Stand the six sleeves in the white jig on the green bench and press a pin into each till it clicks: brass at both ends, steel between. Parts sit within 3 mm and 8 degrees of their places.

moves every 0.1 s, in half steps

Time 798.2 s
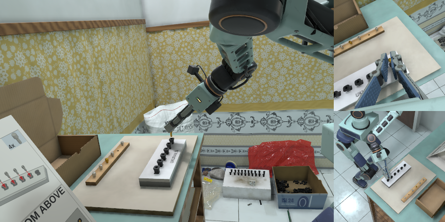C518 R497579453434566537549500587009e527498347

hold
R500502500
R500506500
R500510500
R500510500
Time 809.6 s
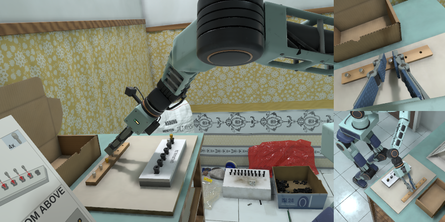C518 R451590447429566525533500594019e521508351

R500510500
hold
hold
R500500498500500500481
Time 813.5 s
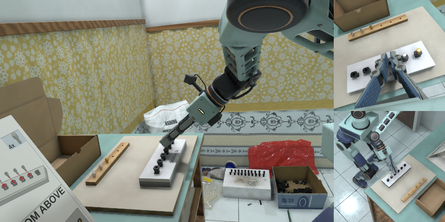C518 R493583436429566525533500594009e531497340

hold
hold
hold
R500500500500500500500
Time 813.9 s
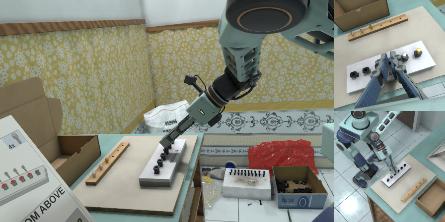C518 R493583436429566525533500594009e530497340

hold
hold
hold
R500500500500500500510
R500500500500500500506
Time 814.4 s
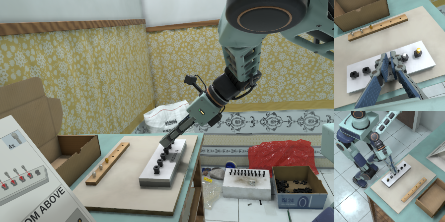C518 R493583436429566525533500594011e530497340

hold
hold
hold
R498494500
R494486499
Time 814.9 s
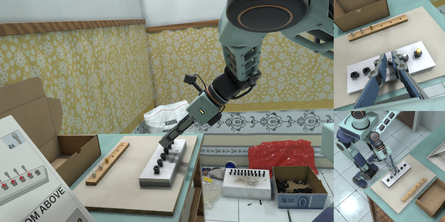C518 R493582436429566525533500594015e531496340

R470482495500498500500
R443484491500498500504
R421490487500496500500e508502483
R409494484500496500500e503508488
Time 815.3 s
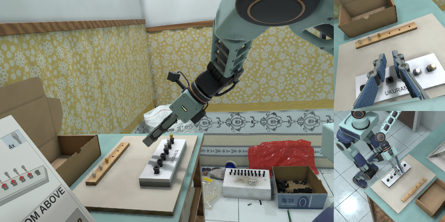C518 R480580434428566523531500595019e533495338

R403498483500496500500e499510494
R403500481500494500500e494512499
R403504481500494500500e489516505
R403506483500494500500e487516509
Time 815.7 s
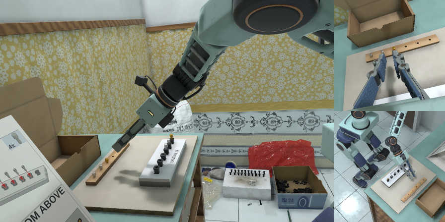C518 R458580430428566520527500596019e532497338

R417516486e483524508
R435526488500498502500
R457530492500498502500
R480526498
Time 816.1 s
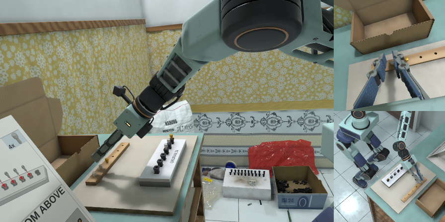C518 R446585428427566519525500597019e528502340

R496516500
hold
hold
hold
R502510500
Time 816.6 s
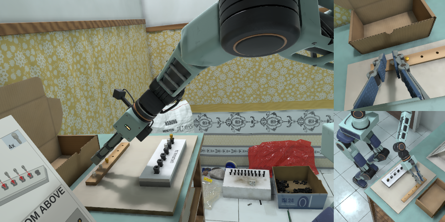C518 R446587428427566519525500597019e527504340

R502518502
R500520502
R500516500
R500510500
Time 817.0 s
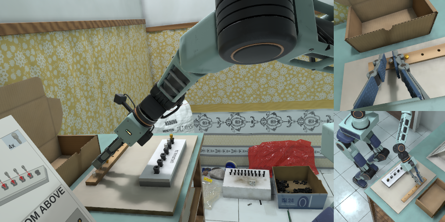C518 R446590428427566519525500597019e526507340

hold
hold
R500500500500500498481
hold
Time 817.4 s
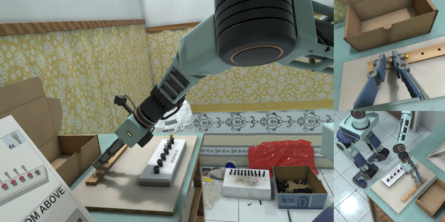C518 R446591428427566519525500597019e526507340

hold
hold
R502498500
R502488500
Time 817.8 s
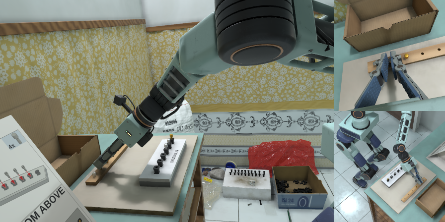C518 R446591428428566519525500597009e526507340

R502476500
R510454499
R524440500
R552446499
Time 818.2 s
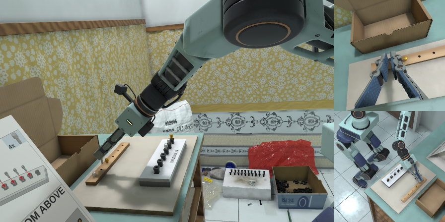C518 R449582428428566519525500597009e530499339

R578464499e528468480
R595480499e526476480
R597494499
R598500501500500500500
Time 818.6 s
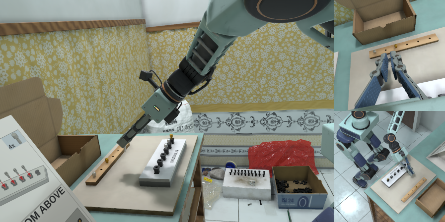C518 R467576428427566519525500597009e535493336

R599504499
R593506498
R576508499e500498504
R554512501
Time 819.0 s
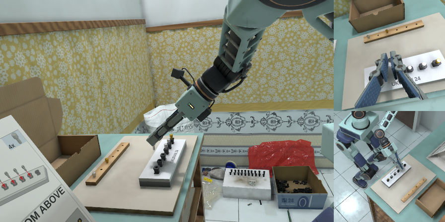C518 R485577427427566519525500597009e537490335

R530514501
R512510501
hold
hold
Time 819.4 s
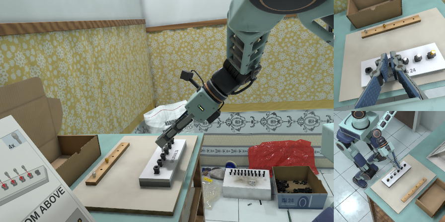C518 R491579427427566519525500597009e536491336

hold
R500500500
R500502500
R500506500
R500510500
R500512500
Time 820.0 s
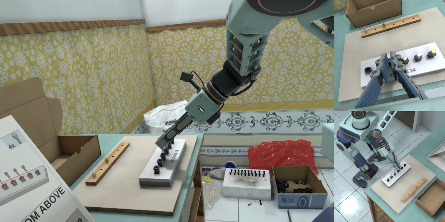C518 R491580427427566519525500597009e535492336

R500514500
R500512500
R500510500
R500512500
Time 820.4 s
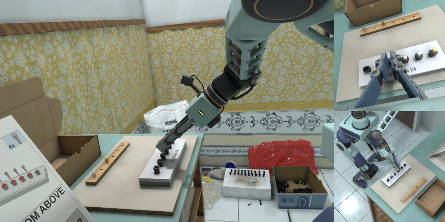C518 R491582427427566519525500597009e534494337

R500512500
hold
R500504500
hold
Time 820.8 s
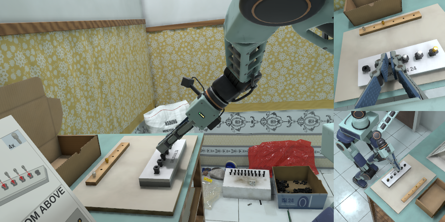C518 R491583427427566519525500597009e534495337

hold
R500500500500500500500
hold
hold
hold
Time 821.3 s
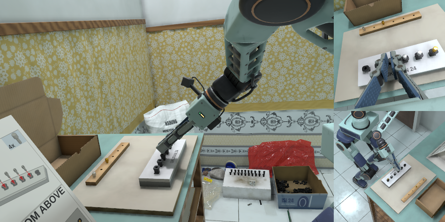C518 R491583427427566519525500597009e534494337

R500502500500500500510
R500502500500500500506
hold
hold
